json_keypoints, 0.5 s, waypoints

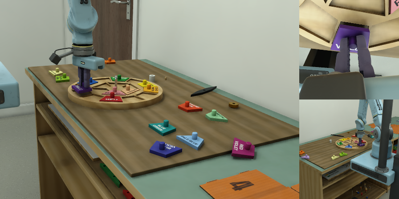R 370 -136 820, 0 0 -100, 36 -93 0, 11. Base. Camera -7 -1178 1126, 49 82 -31, 86 -50 4
{"arm": {"points": [370.2, -135.9, 939.7, 364.6, -120.9, 819.7, 376.0, -150.1, 819.6]}, "base": [0.0, 0.0, 0.000]}

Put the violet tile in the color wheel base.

{"arm": {"points": [369.7, -135.8, 926.7, 366.2, -126.0, 806.7, 373.6, -145.0, 806.7]}}
